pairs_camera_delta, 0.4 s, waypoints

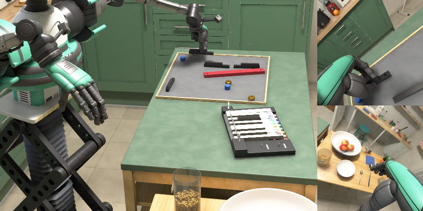R -181 14 1244, 5 89 46, 89 17 -42, 96, tips 15 -12 123, 21 106 124, 4 106 125, -13 107 122, -28 104 102. L 193 -249 2311, 5 89 46, -27 46 -85, 6, tips 15 -36 124, 24 -57 126, 6 -57 125, -10 -41 58, -21 -41 53. Base. Camera 915, -4 -89 -46

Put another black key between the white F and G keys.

R: position x=-1 y=-1 z=+0 rotation rx=+0.0 ry=+0.3 rz=+0.5 thumb thumb_x=+0 thumb_y=+0 thumb_z=+0 | L: position x=+9 y=+23 z=-89 rotation rx=+1.4 ry=+20.3 rz=+10.9 grip=-6 thumb thumb_x=+2 thumb_y=-16 thumb_z=-6 index index_x=-1 index_y=+7 index_z=-3 middle middle_x=+0 middle_y=+7 middle_z=-4 ring ring_x=-1 ring_y=-2 ring_z=-2 little little_x=+0 little_y=-1 little_z=-2 | base forward=+0 left=+0 turn_left=+0.0
